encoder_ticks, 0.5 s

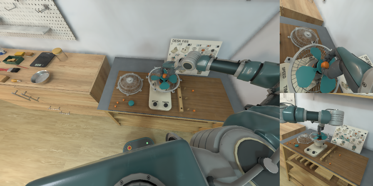R joints 92 79 -113 112 70 -35 19, 500 -291 214, 0 0 -100, 92 39 0, 20, tips 15 29 124, 23 62 125, 7 65 126, -10 41 57, -21 41 52. Torso joints 842. Base. Head -14 60. Camera 118 -20 726, 48 -11 -87, -23 -97 0
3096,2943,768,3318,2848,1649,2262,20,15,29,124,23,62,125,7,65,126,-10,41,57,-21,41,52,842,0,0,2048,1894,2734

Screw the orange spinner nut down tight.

3053,2864,806,3411,2498,1301,3029,5,16,41,120,22,53,123,6,54,122,-11,42,57,-21,41,51,841,0,0,2048,1895,2734
